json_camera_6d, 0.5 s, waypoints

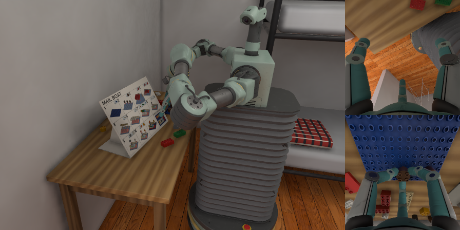R 1 -73 1682, -3 90 44, -67 31 -67, 25, tips 0 -18 146, 18 11 146, -19 11 147. L 33 -14 1055, -2 90 44, 22 -43 88, 142, tips 0 82 147, 71 -41 147, -71 -41 147. Base. Camera 714, 2 -90 -44
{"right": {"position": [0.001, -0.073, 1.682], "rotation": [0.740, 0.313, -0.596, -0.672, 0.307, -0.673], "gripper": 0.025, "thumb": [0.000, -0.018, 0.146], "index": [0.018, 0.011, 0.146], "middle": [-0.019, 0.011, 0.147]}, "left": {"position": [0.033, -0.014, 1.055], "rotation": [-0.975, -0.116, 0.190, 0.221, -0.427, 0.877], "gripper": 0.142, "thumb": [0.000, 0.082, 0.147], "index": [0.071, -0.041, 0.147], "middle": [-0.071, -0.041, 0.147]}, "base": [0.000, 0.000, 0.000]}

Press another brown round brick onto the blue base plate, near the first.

{"right": {"position": [0.004, -0.061, 1.690], "rotation": [0.740, 0.312, -0.596, -0.672, 0.307, -0.674], "gripper": 0.010, "thumb": [0.000, 0.003, 0.134], "index": [-0.009, -0.005, 0.128], "middle": [0.011, -0.005, 0.127]}, "left": {"position": [0.033, -0.014, 1.055], "rotation": [-0.975, -0.116, 0.190, 0.221, -0.428, 0.876], "gripper": 0.142, "thumb": [0.000, 0.082, 0.147], "index": [0.071, -0.041, 0.147], "middle": [-0.071, -0.041, 0.147]}, "base": [0.000, 0.000, 0.000]}
